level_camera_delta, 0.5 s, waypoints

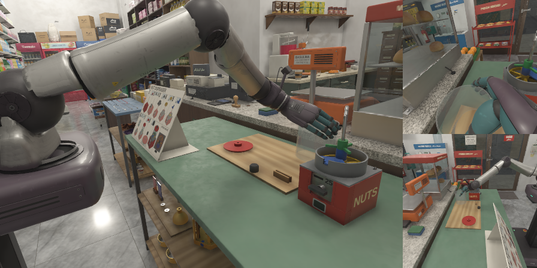R 368 241 747, 61 70 37, 51 0 -86, 96, tips 16 -22 118, 21 110 122, 4 107 125, -13 105 122, -28 102 104. Base. Camera 391, -2 31 95, 100 7 0

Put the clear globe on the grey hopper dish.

R500477500500500500500t498507502i500487504m500491501r500496501 B500500500
